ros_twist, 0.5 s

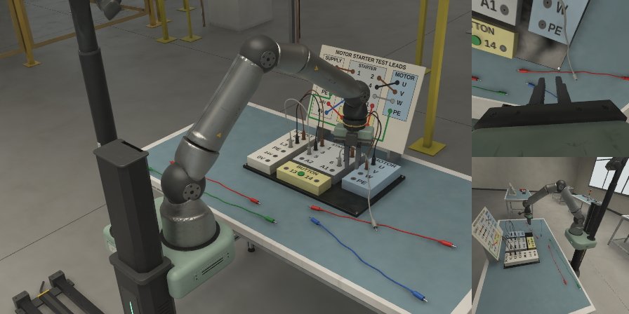R 546 -180 1001, -10 -4 -99, 40 -92 0, 20. Base. Camera -710 -1002 1888, 60 63 -49, 70 -71 -7

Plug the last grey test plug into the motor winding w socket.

twist: {linear: {x: -0.010, y: -0.118, z: -0.062}, angular: {x: -0.27, y: 0.44, z: 0.46}}
gripper: {position: 0.020}
cmd_vel: {linear: {x: 0.000, y: 0.000}, angular: {z: 0.000}}
